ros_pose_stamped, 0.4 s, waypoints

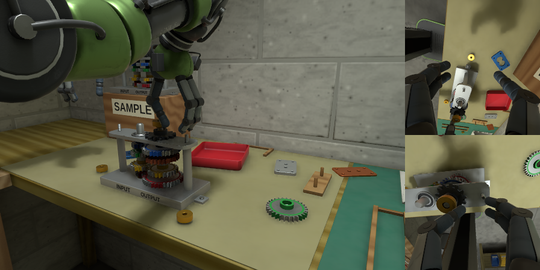R 419 -132 163, -1 0 -100, 1 -100 0, 34, tips 0 -21 143, 12 31 147, -12 30 147. L 429 154 207, 0 0 -100, 98 18 0, 79, tips 0 49 146, 12 -47 147, -12 -48 147. Base. Camera -13 -484 286, 81 53 -26, 54 -84 -2
right_pose: {position: {x: 0.4192, y: -0.1324, z: 0.1632}, orientation: {x: -1.000, y: -0.004, z: 0.003, w: 0.000}}
right_gripper: {position: 0.0339}
right_thumb: {thumb_x: 0.0000, thumb_y: -0.0206, thumb_z: 0.1429}
right_index: {index_x: 0.0115, index_y: 0.0305, index_z: 0.1465}
right_middle: {middle_x: -0.0115, middle_y: 0.0303, middle_z: 0.1467}
left_pose: {position: {x: 0.4289, y: 0.1538, z: 0.2073}, orientation: {x: 0.641, y: 0.767, z: 0.001, w: 0.001}}
left_gripper: {position: 0.0792}
left_thumb: {thumb_x: 0.0000, thumb_y: 0.0488, thumb_z: 0.1457}
left_index: {index_x: 0.0115, index_y: -0.0474, index_z: 0.1468}
left_middle: {middle_x: -0.0115, middle_y: -0.0476, middle_z: 0.1469}
base: {forward: 0.0000, left: 0.0000, turn_left: 0.000}

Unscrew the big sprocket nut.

right_pose: {position: {x: 0.4621, y: -0.1095, z: 0.1628}, orientation: {x: -1.000, y: -0.002, z: 0.001, w: 0.000}}
right_gripper: {position: 0.0514}
right_thumb: {thumb_x: 0.0000, thumb_y: -0.0391, thumb_z: 0.1460}
right_index: {index_x: 0.0115, index_y: 0.0300, index_z: 0.1466}
right_middle: {middle_x: -0.0115, middle_y: 0.0300, middle_z: 0.1468}
left_pose: {position: {x: 0.4305, y: 0.1551, z: 0.2062}, orientation: {x: 0.641, y: 0.767, z: 0.000, w: 0.002}}
left_gripper: {position: 0.0799}
left_thumb: {thumb_x: 0.0000, thumb_y: 0.0490, thumb_z: 0.1457}
left_index: {index_x: 0.0115, index_y: -0.0478, index_z: 0.1468}
left_middle: {middle_x: -0.0115, middle_y: -0.0481, middle_z: 0.1468}
base: {forward: 0.0000, left: 0.0003, turn_left: 0.000}
